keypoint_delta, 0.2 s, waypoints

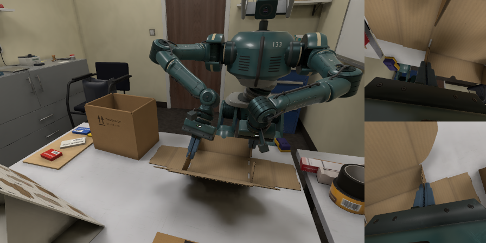R 21 411 582, -34 86 -38, -89 -17 42, 2. L 251 403 629, 14 87 47, -96 0 28, 2. Base. Camera 478, -1 43 90, 100 2 0

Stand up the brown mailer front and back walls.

R510510517485486483494488481 L497505493500509481492509484 B500500500
